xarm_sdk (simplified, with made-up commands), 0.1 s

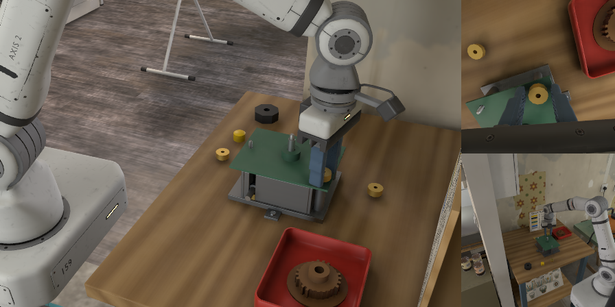R 573 114 945, 0 0 -100, -31 -95 1, 34. Base. Camera 641 -534 1412, -27 78 -56, 95 33 0
arm.set_servo_cartesian([572.6, 114.3, 945.4, 179.7, 0.1, -17.9])
arm.set_gripper_position(263)
base.move(0.0, 0.0, 0.0)

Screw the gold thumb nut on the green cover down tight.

arm.set_servo_cartesian([572.7, 114.2, 945.5, 179.7, 0.1, -17.8])
arm.set_gripper_position(0)
base.move(0.1, 0.0, 0.0)
